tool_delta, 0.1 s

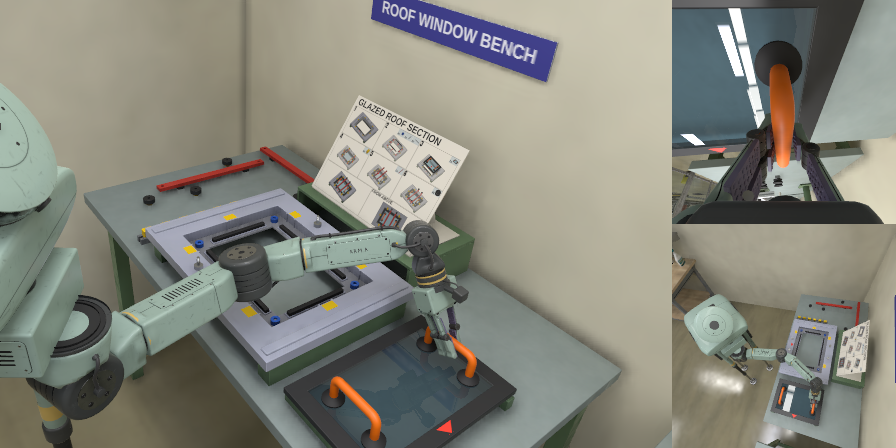R 321 862 917, 37 86 -34, 78 -9 63, 20. Base. Camera 953, 5 53 85, 100 -8 0

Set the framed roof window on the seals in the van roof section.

R500500500500500500481 B500500500
